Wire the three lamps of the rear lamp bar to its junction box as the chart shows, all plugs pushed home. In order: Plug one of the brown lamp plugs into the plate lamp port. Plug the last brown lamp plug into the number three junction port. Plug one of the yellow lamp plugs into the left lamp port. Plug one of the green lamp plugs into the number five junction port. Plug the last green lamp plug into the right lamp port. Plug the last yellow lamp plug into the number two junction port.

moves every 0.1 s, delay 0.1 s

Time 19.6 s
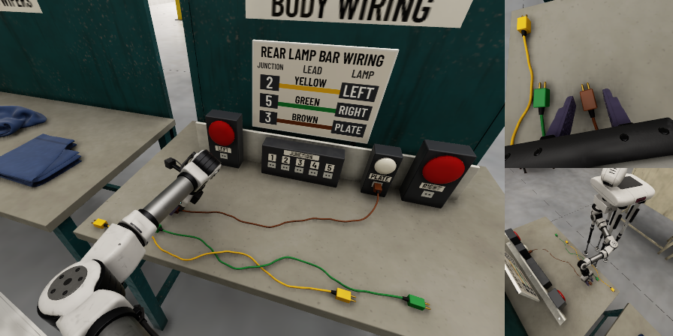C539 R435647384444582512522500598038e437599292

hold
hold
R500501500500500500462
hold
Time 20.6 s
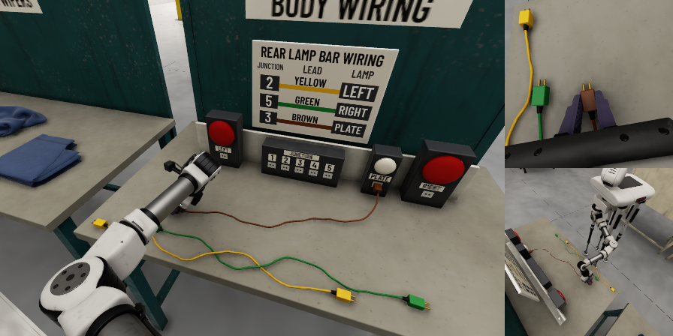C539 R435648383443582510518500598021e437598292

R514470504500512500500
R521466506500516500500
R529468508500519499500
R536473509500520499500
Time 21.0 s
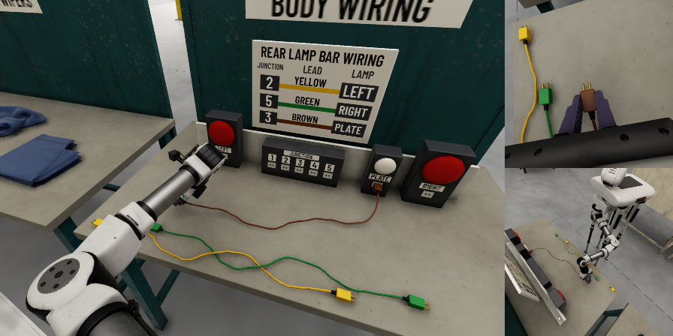C539 R441638385445582519533500594021e435593292

R541480510500520500500
R544487510500519500500
R546493511500519500500
R547496511500519500500
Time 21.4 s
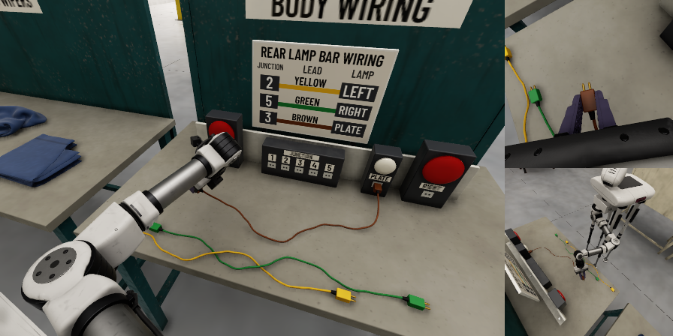C539 R457629389453582533558500581021e436588294

R547497510500520500500
R548498509500520499500
R548499510500519499500
R548499510500519499500
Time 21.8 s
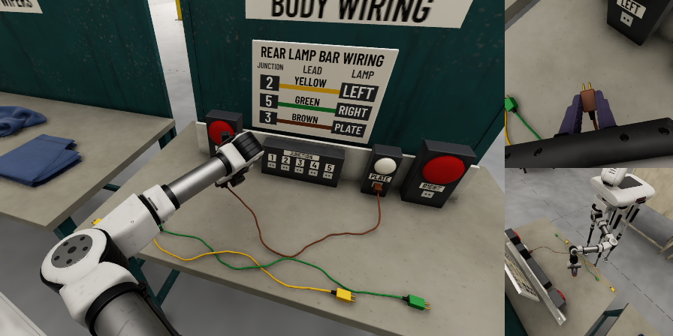C539 R474628393463582544577501564021e440587299

R547499509500520500500
R547499509500520500500
R548499509500520499500
R548499510501519499500
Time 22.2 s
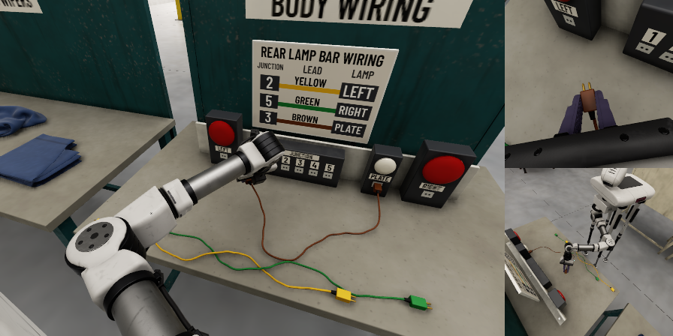C539 R494627398477582552592501540021e445587305

R548500509501519500500
R547502510500519500500
R546505512500520499500
R544510514500520499500
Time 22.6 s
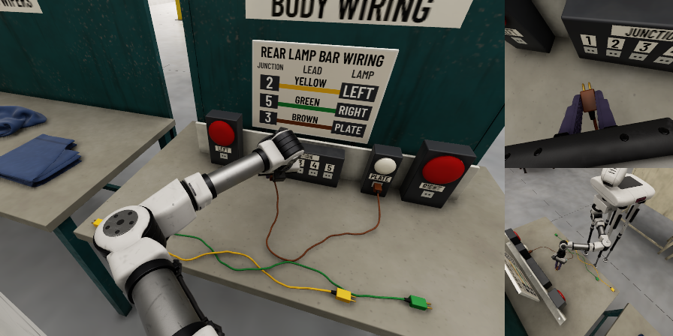C539 R514627402492582557599501513021e452588311

R539517517500519500500
R533522519500518500500
R524522516501515499500
R514517512501511499500
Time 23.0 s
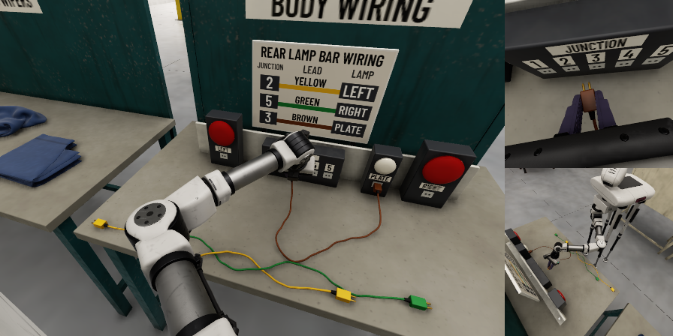C539 R533634410510583556598500482021e460591317

R506509506
R502503502500502500500
hold
hold
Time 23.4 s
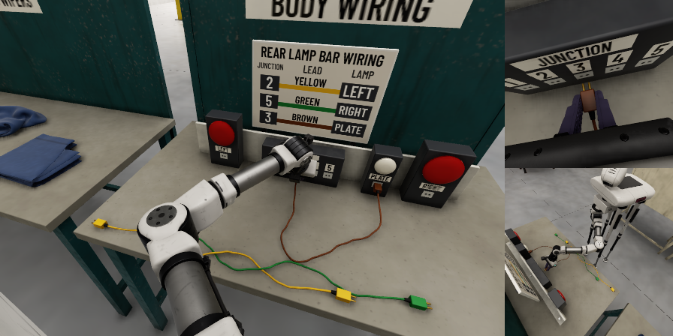C539 R537638413516582555596500473021e463594318

hold
R500500502
R501499505500501500500
R501499506
R500499506500501500500
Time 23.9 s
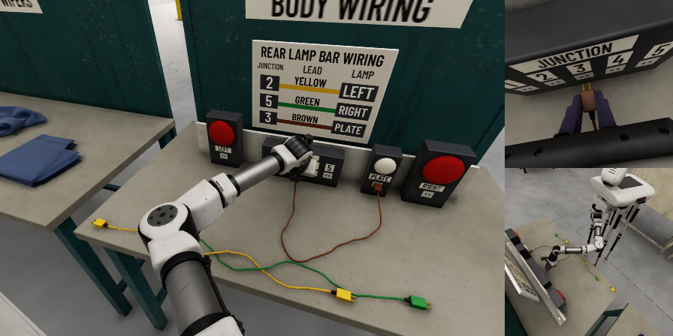C539 R537638414516582555596500472021e464594319

R501499506
R502499506
R502500505
R502500505
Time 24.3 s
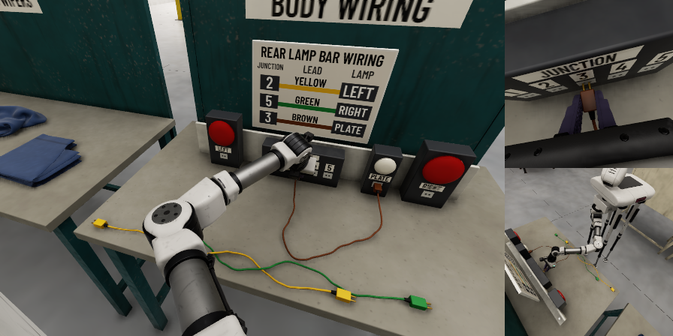C539 R537638416517582554596500471021e465593320

R501500506
R501500507
R502500508
R502500508
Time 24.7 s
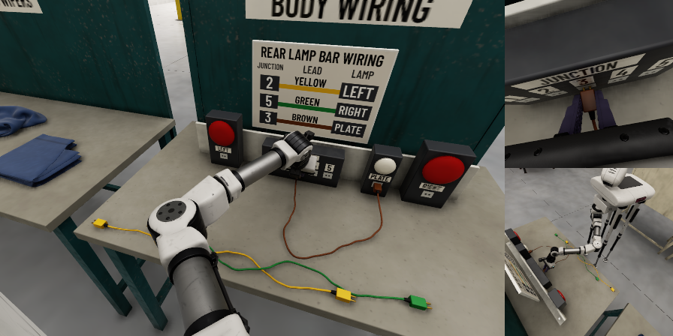C539 R538638418517583554596500470021e467593321

R502500510
R502500510
R502500510
R500500501501500500500
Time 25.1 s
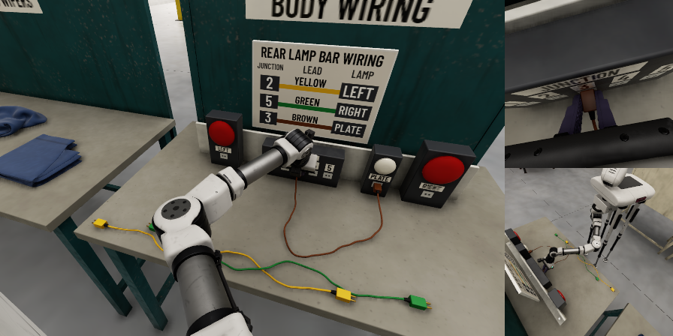C538 R539638420516583553596500471021e469593322

hold
hold
hold
hold
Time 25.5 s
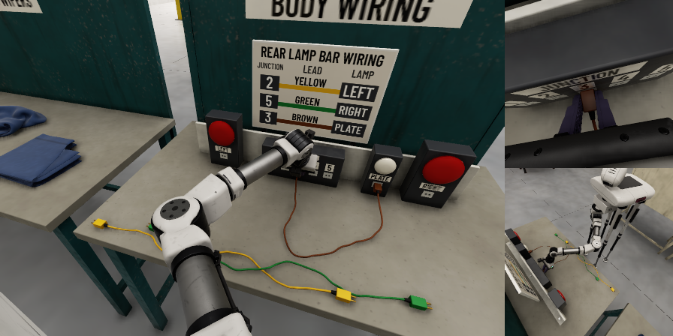C539 R539638419516583554596500471021e468593321

hold
R499500500502500499500
R499500499
hold
hold
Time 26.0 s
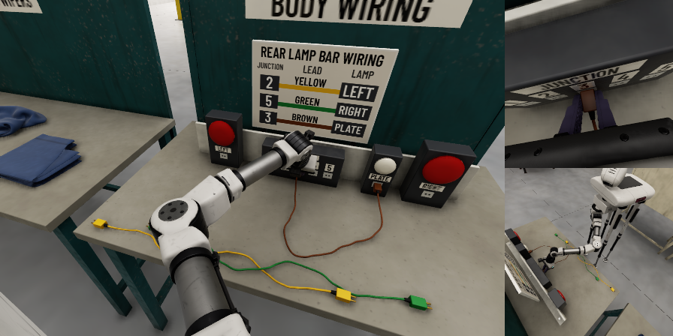C539 R539638419517582555596500471021e467593321

R499500499499500500514
R499500499499500500513
hold
hold
hold
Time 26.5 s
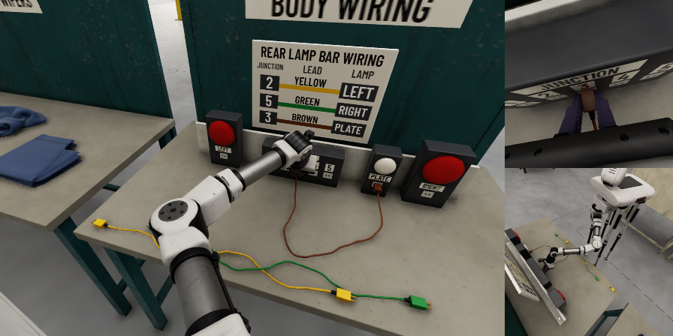C539 R539638419517582555596500470025e467593321

hold
R500499499
R499492496
R496483491500499500500
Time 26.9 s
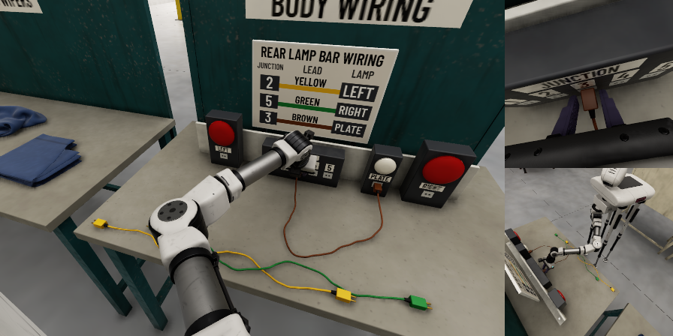C539 R538638419517582555596500470034e467593321

R490472484501495500500
R482466479501490500500
R469470478501487500500
R457481479500486500512
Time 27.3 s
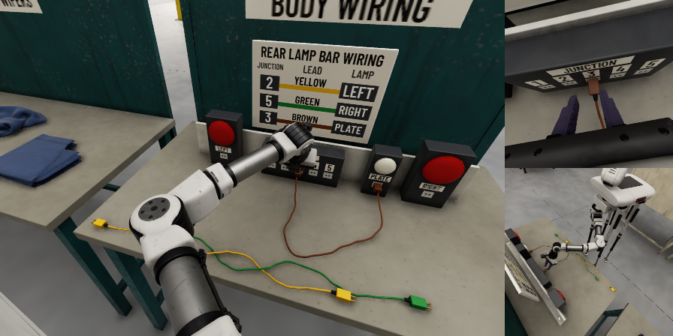C539 R533626412512581557598500480034e461588318

R448492482500486500500
R445500485500485500500
R444504486501485500500
R444505486501485500500
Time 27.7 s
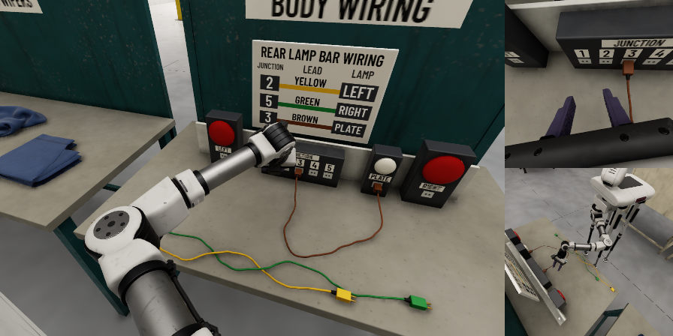C539 R512623404500581559600500501046e449586309

R444505487501486500500
R444505487501486501500
R444505486500485501500
R444505486500485501500
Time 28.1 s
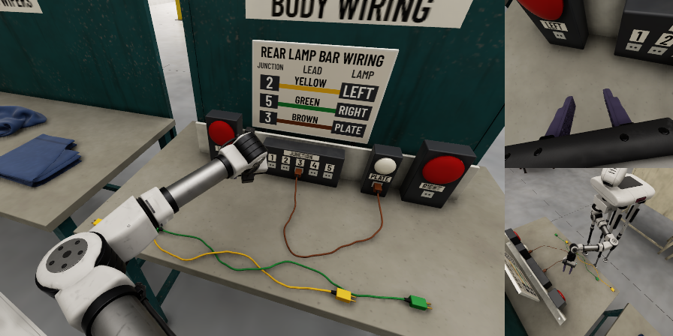C539 R488625398487579560598500521046e438588297

R444505486501485500500
R444505486501486500500
R445505486501486501500
R445504486501485501500
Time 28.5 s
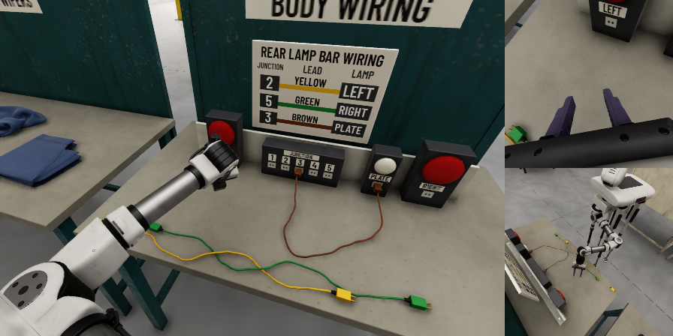C539 R468627392476579557592500539046e431589285

R444504486501485501500
R444504486501485501500
R444505486501486501500
R445505486500486501500
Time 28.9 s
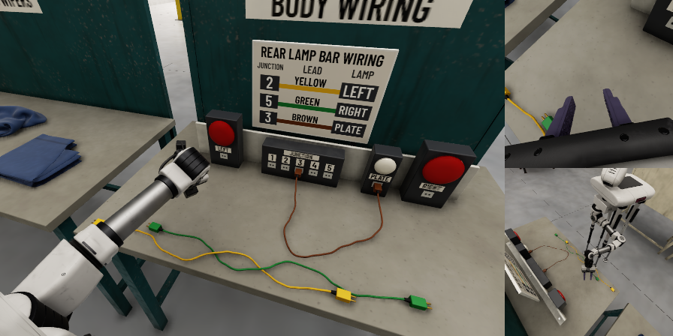C539 R445628386464577552582500557046e426591275

R444505485500485501500
R445505485501485501500
R445506485501485501500
R445508485501486501500
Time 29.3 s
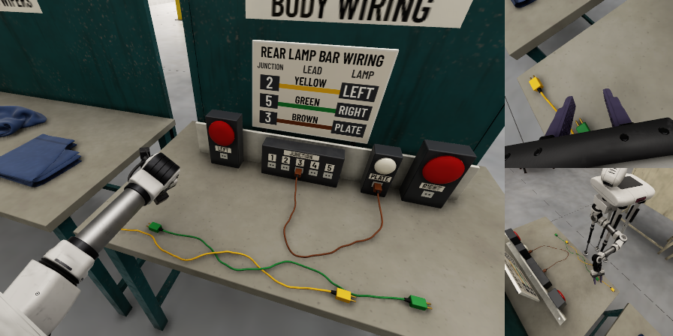C539 R419631379452576543566500575046e424592267

R446512485500486501500
R448516486500486501500
R452519487501486501500
R457521488501487501500
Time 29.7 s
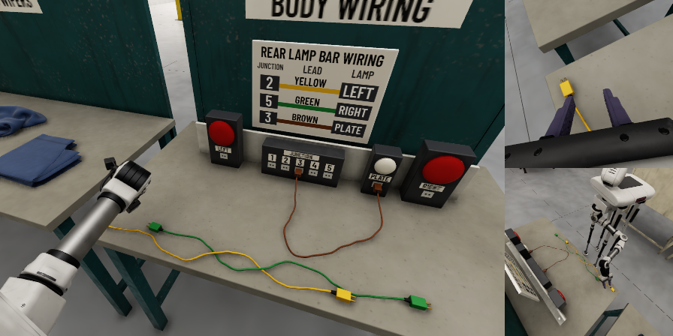C539 R399635373444576533552500586046e423594263

R468518490500490501500
R479513494500493501500
R490506497
R497502499
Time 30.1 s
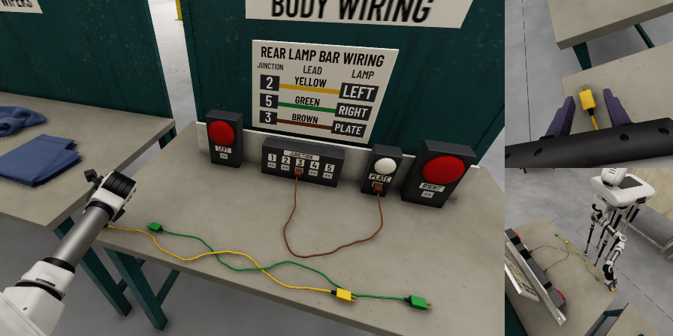C539 R385643368439575525538500592046e424597263

hold
hold
R499505499500496501492
R497510499500493501500
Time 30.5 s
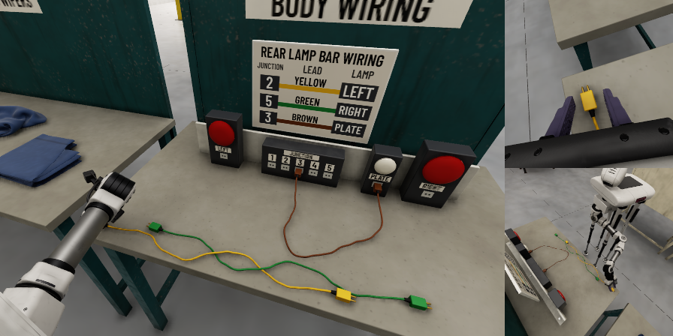C539 R384643368438575524537500593046e424598263

R497513499500493501500
R497511499500495501500
R498506499500497501500
hold
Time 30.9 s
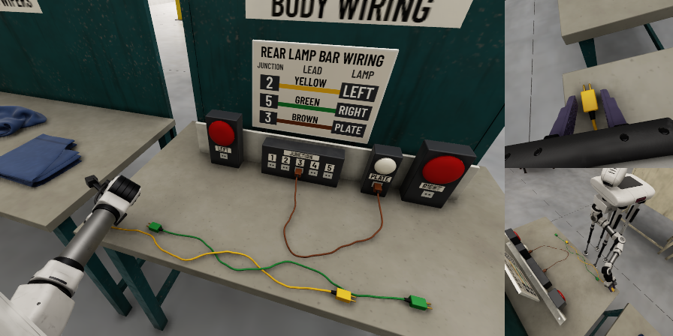C539 R382648367435574519528501596038e425600266

hold
R501500500500500500462
hold
R500500500
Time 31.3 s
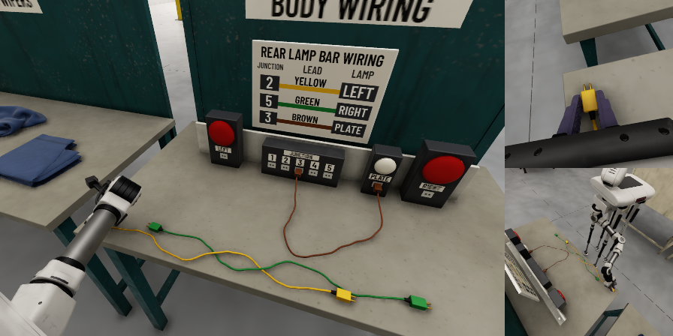C539 R383648367435574518528501596022e425600266

hold
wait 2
R503491503500503500500
R507481506500507500500
R513469511500512499500
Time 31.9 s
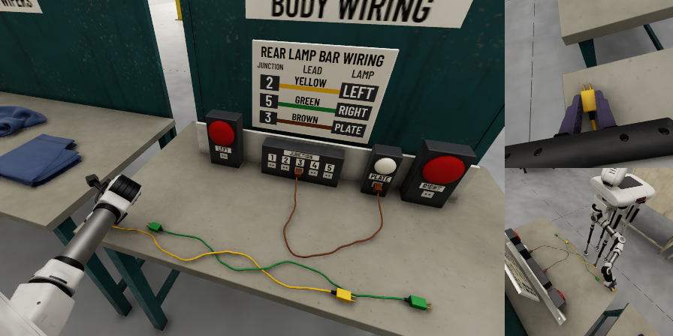C539 R384646368436574520531501595021e425600266

R519464515500516499500
R528466521500519500500e497482499
R535473526501520500500e499485504
R540481529501521500500e501490509
